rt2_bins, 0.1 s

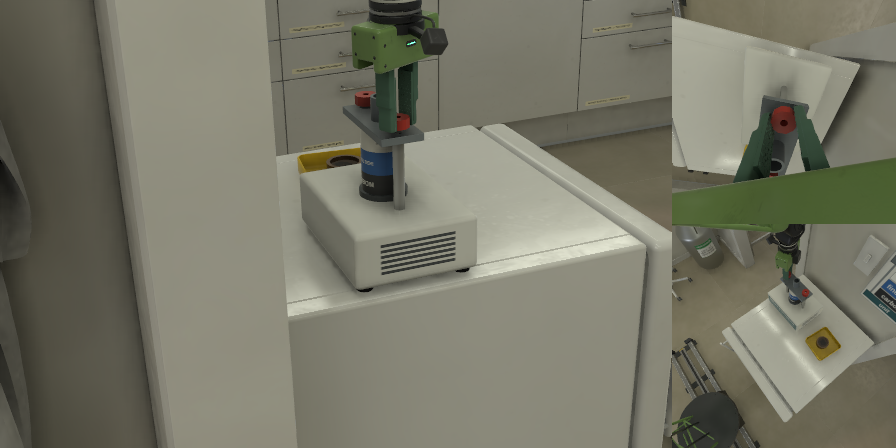R 1004 -39 192, 0 0 -100, 97 23 0, 27. Base. Camera 1713 962 627, -47 -78 -42, -84 54 -4

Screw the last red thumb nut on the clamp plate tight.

0 128 128 128 128 128 97 214 128 128 128
